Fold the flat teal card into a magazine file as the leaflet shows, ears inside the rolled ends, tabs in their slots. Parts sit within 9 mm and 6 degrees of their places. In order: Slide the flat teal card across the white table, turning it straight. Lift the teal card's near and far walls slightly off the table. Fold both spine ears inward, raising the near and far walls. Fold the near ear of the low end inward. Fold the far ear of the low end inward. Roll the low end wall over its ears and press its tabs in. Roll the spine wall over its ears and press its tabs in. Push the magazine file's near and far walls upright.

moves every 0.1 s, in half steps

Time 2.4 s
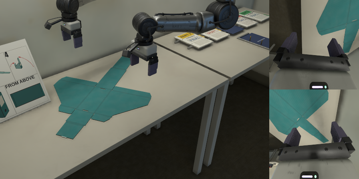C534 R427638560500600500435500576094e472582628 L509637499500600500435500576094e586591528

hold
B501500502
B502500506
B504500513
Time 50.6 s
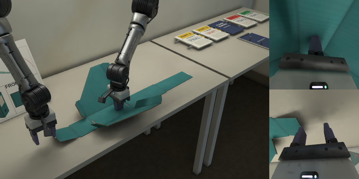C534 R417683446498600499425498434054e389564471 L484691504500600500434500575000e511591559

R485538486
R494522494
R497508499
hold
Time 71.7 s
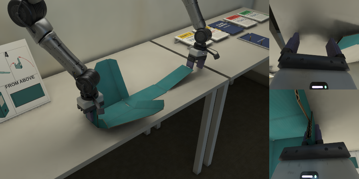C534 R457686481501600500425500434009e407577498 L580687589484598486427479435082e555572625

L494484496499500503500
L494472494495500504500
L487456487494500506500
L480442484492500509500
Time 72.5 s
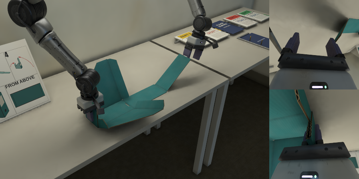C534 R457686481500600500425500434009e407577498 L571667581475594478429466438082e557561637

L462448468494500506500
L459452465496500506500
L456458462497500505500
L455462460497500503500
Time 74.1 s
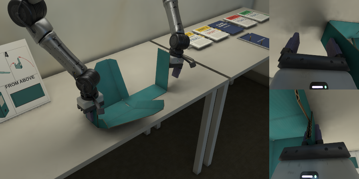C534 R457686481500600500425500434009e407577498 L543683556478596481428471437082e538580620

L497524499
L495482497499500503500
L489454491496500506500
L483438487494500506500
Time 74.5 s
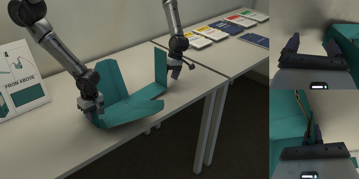C534 R457686481500600500425500434009e407577498 L541682555477595479429469437082e538580620

L477428480492500509500
L470424474492500509500
L464426468492500509500
L458430463492500509500
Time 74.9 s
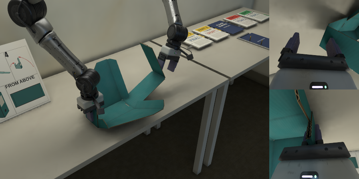C534 R457686481500600500425500434009e407577498 L535666549471592474431461439082e537575627

L453436459492500507500
L447442454494500506500
L444448453494500508500
L444456451494500508500
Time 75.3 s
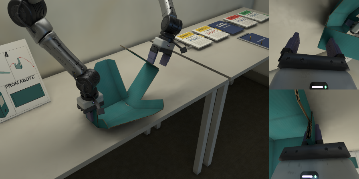C534 R457686481500600500425500434009e407577498 L525654541466589470433455441082e531576627

L444464451494500506500
L446470452495500504500
L456480462
L465494470
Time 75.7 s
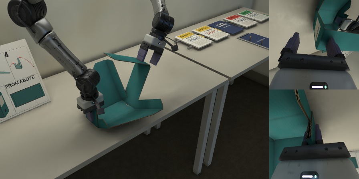C534 R457686481501600500425500434009e407577498 L512646530463587467435450443082e524579622

L468520475506500494500
L471540476513500487500
L473530475515500482500
L476508478515500482500
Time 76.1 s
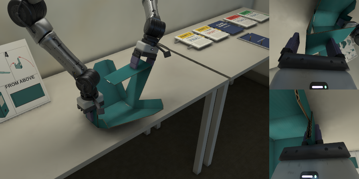C534 R457686481501600500425500434009e407577498 L506651525468591472432458440082e515583614

L485498488
L495502497503500497500
hold
hold
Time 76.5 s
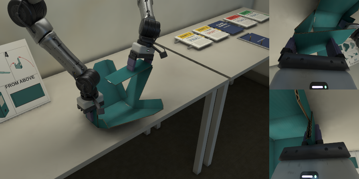C534 R457686481500600500425500434009e407577498 L504651522475594477429466438082e511583611

hold
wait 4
L483504487509500489460
L465510471520500477460
L456512462525500473460
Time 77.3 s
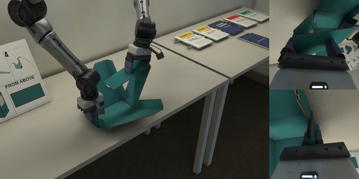C534 R457686481500600500425500434009e407577498 L500652519482597484427476436082e506584605

L463512466523500473500
L477506480516500484460
L492502494506502494490
L501502502501502497490
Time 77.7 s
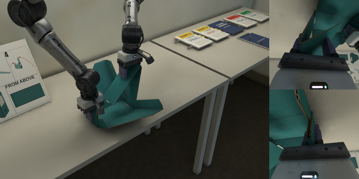C534 R457686481501600500425500434009e407577498 L495654515495600496425493434052e498585595

L500500500500500500490
L500500500501500502460
L503500501500500500490
L503500501500500500490
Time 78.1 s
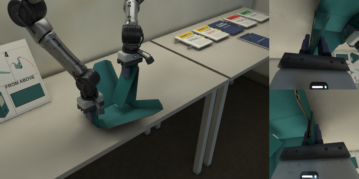C534 R457686481500600500425500434009e407577498 L495654515495600495425493434023e498585596

L500500500500500500490
L500500500500500500490
L501500502500500500470
hold
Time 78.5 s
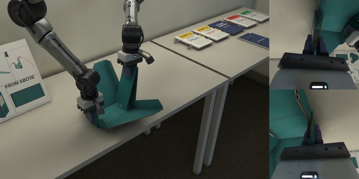C534 R457686481501600500425500434009e407577498 L495653514494600495425493434013e498585596

L501502502
hold
hold
L511502509494500506500
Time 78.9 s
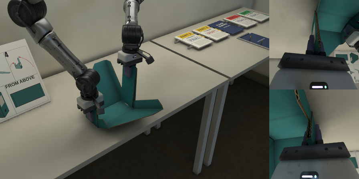C534 R457686481501600500425500434009e407577498 L495654514495600495425493434007e498585596

L524504522487502517500
L524504522486500515500
hold
L497500497504500494500
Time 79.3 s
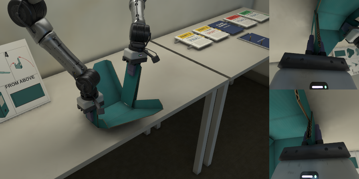C534 R457686481501600500425500434009e407577498 L498654517485598487427480435008e503585602

L487498487512500485500
L479498482515500482500
L476500478516502480500
L482500485512502485500
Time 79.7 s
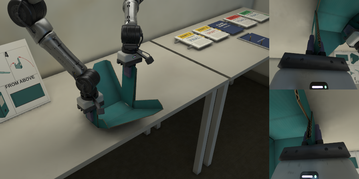C534 R457686481501600500425500434009e407577498 L494654514498600498425497434006e497585593

hold
L500502500500500500500
hold
hold
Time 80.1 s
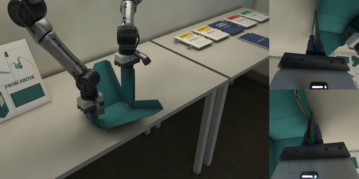C534 R457686481501600500425500434009e407577498 L493654513500600500425500434006e495585592

L500506500500500500507
L500510500
L501514502
L501518502
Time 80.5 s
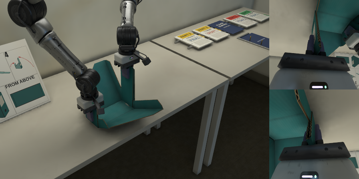C534 R457686481501600500425500434009e407577498 L493654513500600500425500434007e495585591

L501522502
L501522502
L501524502
L503526501
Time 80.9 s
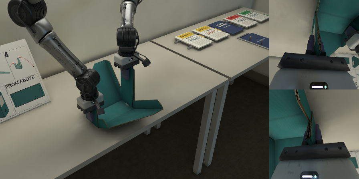C534 R457686481501600500425500434009e407577498 L493655513500600500425500434007e496585591

hold
L503524503
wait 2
L503524503498502501510
L503522503500502500508
hold
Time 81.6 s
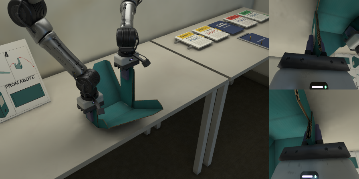C534 R457686481501600500425500434009e407577498 L493655512500600500425501434010e496585591

hold
L504520505500500500500
L503514503
hold
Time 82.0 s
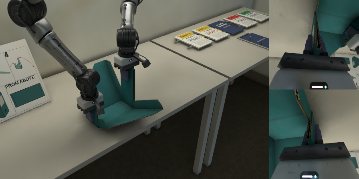C534 R457686481501600500425500434009e407577498 L493656512500600500425500434015e496585591

L503516503500500500500
hold
hold
hold
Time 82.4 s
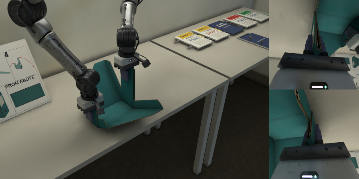C534 R457686481501600500425500434009e407577498 L493656512500600499425500434015e496585591

hold
L503516503502500499485
hold
hold
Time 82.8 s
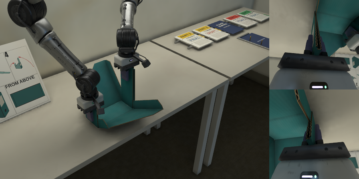C534 R457686481501600500425500434009e407577498 L493656512500600500425500434013e496585591

hold
L501516502
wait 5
R498510501500500500526
R498504501
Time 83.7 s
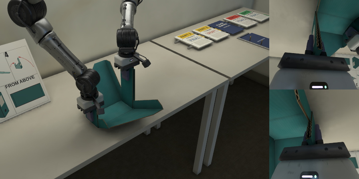C534 R457686481501600500425501434009e407577498 L493656513501600500425501434009e496585591

R497500499
R497492499502500499500
R497480497
R495466497502500499500
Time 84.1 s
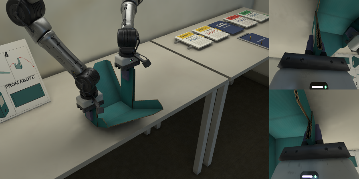C534 R457684481500600500425500434012e406577498 L493656513499600499425499434009e496586591

R497446499505500496500
R497432497
R508426493505492496500 L501516504502500499500
R522426489505484496500
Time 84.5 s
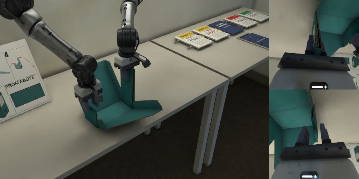C534 R457670480503600503426504432035e397570497 L493656512500600499425499434009e496585591

R538444481508476497500
R551466481510468499500
R558476477510464499500
R556478477511462501500
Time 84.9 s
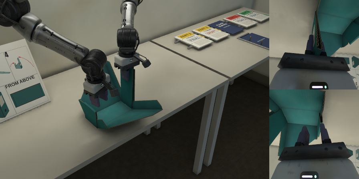C534 R469660475502599511446510416035e398572486 L493656512500600499425499434009e496585591

R554478478511462501500
R556478477510464499500
R556478479510464499500
R556478477511464501500
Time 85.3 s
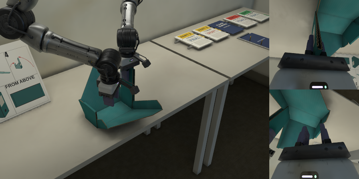C534 R479656471498598518469516406035e405578472 L493656512500600499425499434009e496585591

R558480477513464500500
R560486478512464498500
R566492478510464499500
R572496476510464499500
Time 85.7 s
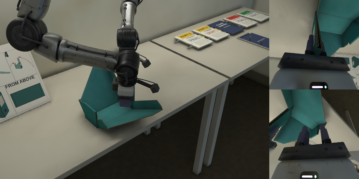C534 R495652465492596526499526403035e418583460 L493656512500600499425500434009e496585591

R580504476510464499500
R584514474510464499500
R590520474511464501500
R594524473511464501500
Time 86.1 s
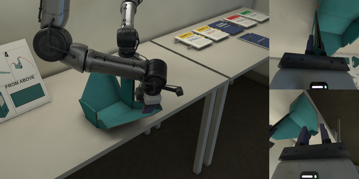C534 R514656460484594530526533409035e440588452 L493656512500600499425499434009e496585591

R595528475510464499500
R587532477510464499500
R564548489510466499500
R537566503508468497500
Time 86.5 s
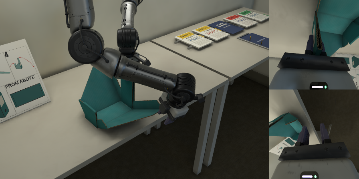C534 R531665456476592532549540422035e465588448 L493656512500600499425499434009e496585591

R502576518506472498500
R480568528506478498500
R466530537504486499500
R463486542
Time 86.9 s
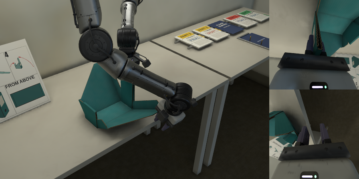C534 R526675463473591532560542432035e472589452 L493656512500600499425499434009e496585591

R461458540
R464446537501500502500
R464446539
R465452541500500500500
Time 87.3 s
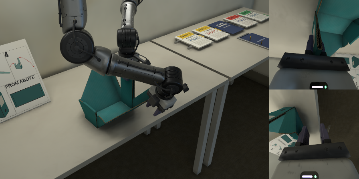C534 R519663471472591532560542432035e458590452 L493656512500600499425499434009e496585591

R477470527
R490490509
hold
hold
L502510506502500499526
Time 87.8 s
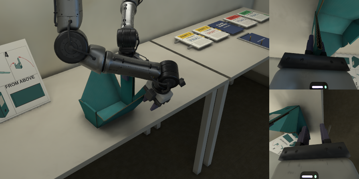C534 R516661474472591532560542432035e453590453 L493656512500600499425499434009e496585591

R500500500 L502506506501500502500
L502500506
L502492506
L503480503499500503500
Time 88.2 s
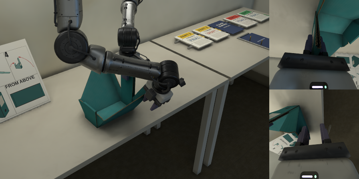C534 R516661474472591532560542432035e453590453 L493655513499600499425499434019e496585592

L503468503497500503500
L506450506499500503500
L504434507499500503500
L495430510497508499500
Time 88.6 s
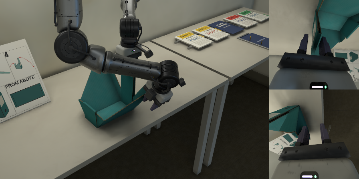C534 R516661474472591532560542432035e453590453 L494644514497600497425496434035e495584596

L484438516498518494500
L473462521499528492500
L468486523501534489500
L466498526500536487500
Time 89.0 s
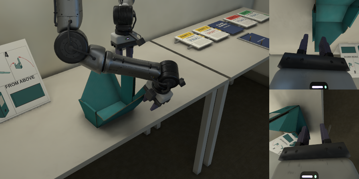C534 R516661474472591532560542432035e453590453 L490635518501600496415499447035e495582601

L464500525498536488500
L462500525498536488500e518500517
L462500525500536487500
L465502526500536487500
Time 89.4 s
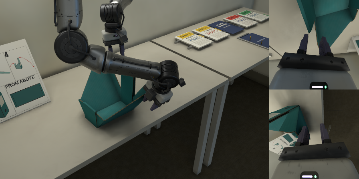C534 R517661474472591532560542432035e453590453 L481635524511599494403509476035e498582605

L465502526500536487500
L463504527498536488500
L461506528498536488500
L459508530500536487500
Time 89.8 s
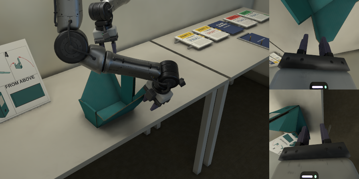C534 R517661474472591532560542432035e453590453 L473636530518598489402518503035e500581608

L458510533500536487500
L458516537498534488500
L454518540498534488500
L453520543500536487500
